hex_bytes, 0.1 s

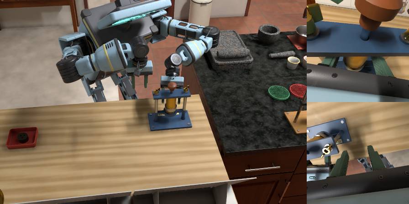R -46 997 1208, -1 100 0, -99 -1 -13, 44. L 103 1100 1216, -6 49 -87, -100 1 7, 66. Base. Camera 1240, 1 67 74, 100 -2 0

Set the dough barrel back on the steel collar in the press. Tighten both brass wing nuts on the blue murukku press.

8008008008008008009A68107F070E8027C380A66B800800800
